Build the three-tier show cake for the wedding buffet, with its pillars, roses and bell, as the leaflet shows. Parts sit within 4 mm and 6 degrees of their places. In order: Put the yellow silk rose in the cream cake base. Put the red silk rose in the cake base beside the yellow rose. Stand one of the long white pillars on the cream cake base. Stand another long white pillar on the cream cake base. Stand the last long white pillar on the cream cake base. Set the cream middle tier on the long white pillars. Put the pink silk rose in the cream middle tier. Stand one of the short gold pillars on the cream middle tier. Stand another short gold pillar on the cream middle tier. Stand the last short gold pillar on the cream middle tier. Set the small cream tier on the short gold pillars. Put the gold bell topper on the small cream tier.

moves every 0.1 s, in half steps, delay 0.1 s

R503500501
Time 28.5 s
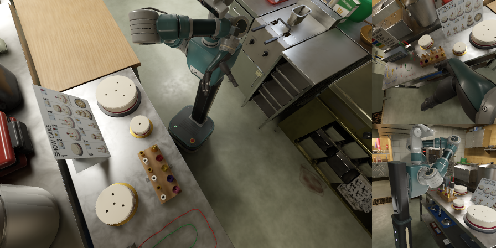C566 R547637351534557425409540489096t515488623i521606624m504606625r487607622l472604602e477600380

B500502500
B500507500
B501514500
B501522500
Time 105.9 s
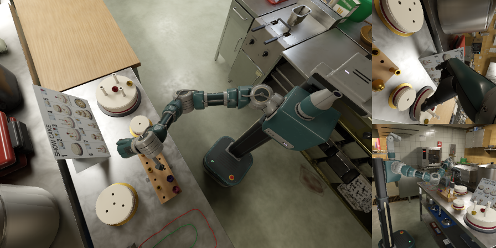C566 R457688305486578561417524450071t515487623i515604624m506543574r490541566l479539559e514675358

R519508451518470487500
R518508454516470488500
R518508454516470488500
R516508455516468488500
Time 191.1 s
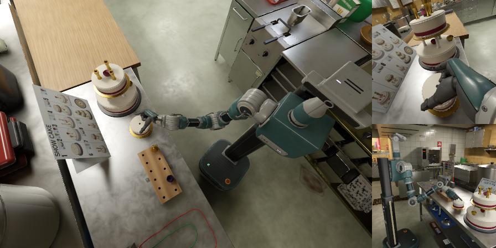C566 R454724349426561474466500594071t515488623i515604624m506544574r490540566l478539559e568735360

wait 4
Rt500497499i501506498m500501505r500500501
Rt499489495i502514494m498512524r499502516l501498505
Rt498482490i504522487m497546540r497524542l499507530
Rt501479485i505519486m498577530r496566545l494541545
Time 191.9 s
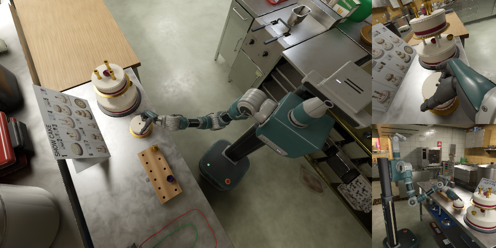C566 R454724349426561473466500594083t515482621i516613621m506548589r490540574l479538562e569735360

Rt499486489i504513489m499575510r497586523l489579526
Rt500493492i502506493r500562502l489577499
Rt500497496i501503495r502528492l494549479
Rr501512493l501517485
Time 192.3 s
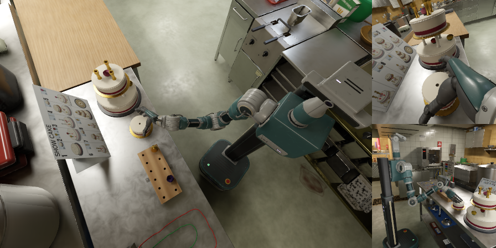C566 R454724349426561473466500594096t514465608i521628609m504626611r486619611l469607600e569735360

R503502501t501501501i500499500m501499500r500506497l503505495
R502516504t500502502i500497503
R501532506i500499502m500499501
R500542504t500502502m500499501
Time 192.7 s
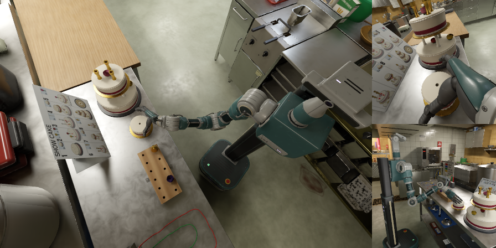C566 R454727350426561473466500594096t515465608i521627609m504628609r487629606l470623586e570735360

R502546504t500500501m500500501e517502507
R503536501t500499500e510500517
R503524501t500499499e504498518
R502512499e501498511
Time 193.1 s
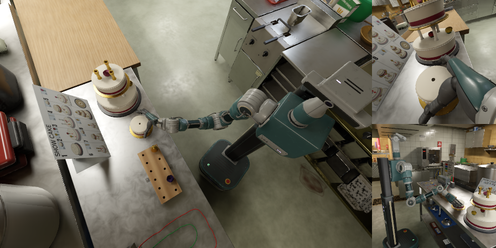C566 R454735350426561473466500594096t515466609i521628609m504628610r487628606l470622587e573736361

hold
hold
Rt500503503i500496503m500497502r500498502l501497504
Rt500505505i500494505m500495504r500496504l501495505
Rt500505505r500496504l501495505
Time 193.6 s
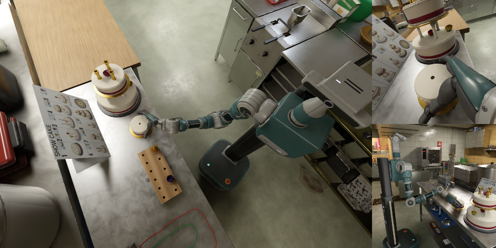C566 R454737350426561473466500594096t515465608i521627609m504628611r487628606l470622587e573735363

Rt500504503i500495504m500495504r500495504l501496504
Rt500503502i500494504m500495504r500495504l501497503
Ri500494504m500495504r500495504l500497503
Rt500503502i500495504m500495504r500495504l500495504
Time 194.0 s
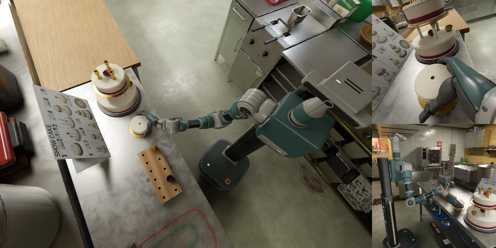C566 R454737350426561473466500594096t515472614i521619616m504621616r487622612l472616594e573735362

Rt500503502i501500500m500495504r500495504l500495504
Rt500504502i500501499m500495503r500494504l500495504
Rt500504502m500494503r500494504l500495504
Rt500504502m500494503r500494503l500495503
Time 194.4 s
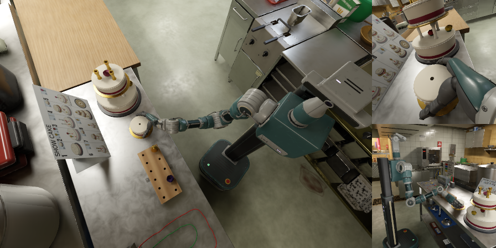C566 R454737350426561473466500594096t515475616i521617617m504615621r487616617l472611598e573735362

Rt500504503m500495503r500494503l500495503
Rt500504502m499500500r500494503l500495503
Rt500504502m500501499r500495502l500498502
Rt500505503m500502499r500495501
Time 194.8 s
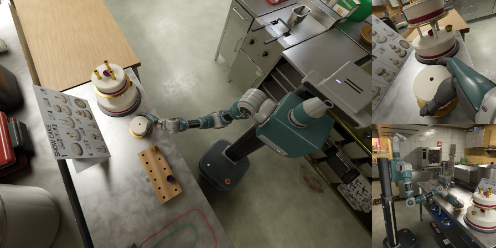C566 R454737350426561473466500594096t515481619i521618617m504611623r488608621l472604602e573735362

Rt500504503r500498500l500499501
Rt500502501r500503499l500502499
R503498501t500511502i500495502m500496500r500503499l500505497
Rt500522504i500490504m500493501r500499500
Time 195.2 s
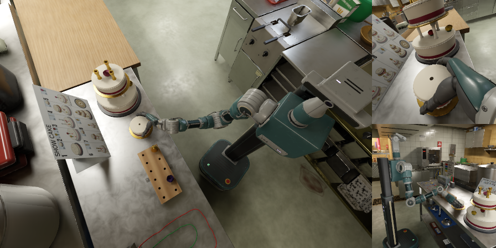C566 R454737350426561473466500594096t515482621i521618617m504612622r487609620l472603603e573735362

Rt500528504i500487505m500491502r500497501
Rt500522503i500490504m500490502r500496501
Ri500490503m500488502l500499500
R502496499r501495501
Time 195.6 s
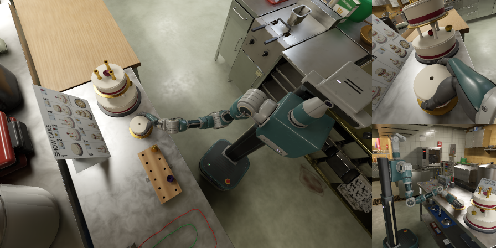C566 R454737350426561473466500594096t516492623i521612619m504611623r487609620l472607600e573735363

R502482499t499521503
R502466499501498497500i500493503r501497501
R495456498504498494500
R488452497506498490500
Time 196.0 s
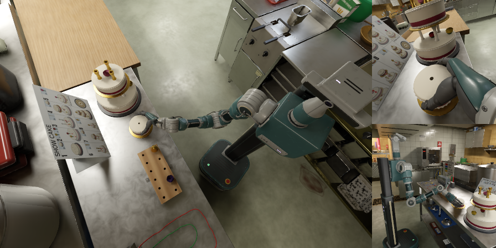C566 R454732350427563473466500594096t515491623i521611619m504611623r487609620l472606600e572735363

R480454494509496482500
R472458493513494476500e419472508
R467460491516492472500t500521502i499491503r500496501e410464508
R464460491516492472500
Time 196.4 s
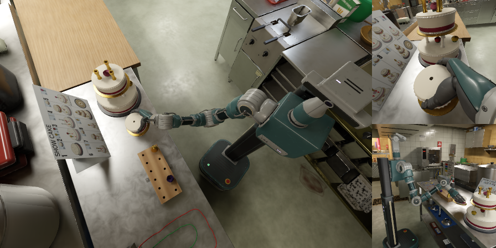C566 R447723349440577477462497592096t515491623i521612619m503611623r487609620l472606600e553729363

R464458491516492472500
R467458491517492470500
R467458491517492470500
R464458491517492472500
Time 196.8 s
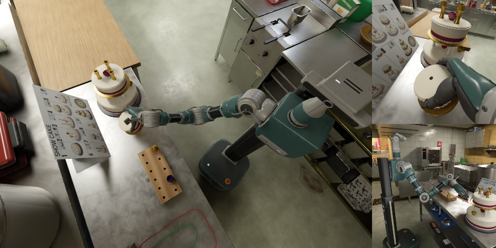C566 R440715347460590485455495589096t516492623i521613619m503611623r487609620l472606600e534718361

R464458491516492472500
R464460491515492471500t498519502m502487502r502495502
R464460491517492470500
R465460492517492472500
